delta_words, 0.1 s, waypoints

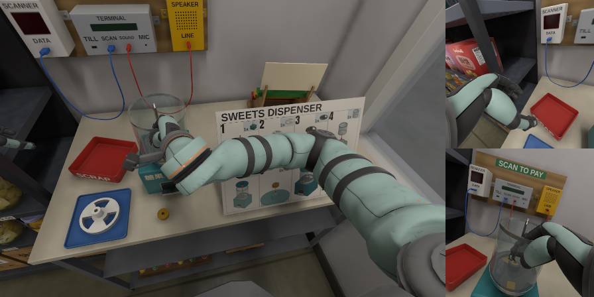R -145 338 320, -57 76 30, 2 -35 94, 0, tips 14 33 104, 18 43 105, 5 42 103. L -370 282 255, 25 82 51, 90 -1 -44, 46, tips 13 -10 105, 18 -68 105, 3 -69 105. Base. Head -19 42. Camera 568, 3 75 66, 100 -4 0

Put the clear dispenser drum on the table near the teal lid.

R up 58 tipaway 0t504534478i497476486m499494497 L right 0 tipaway 0t500499499i500499500m500500500 B500500500 E501500
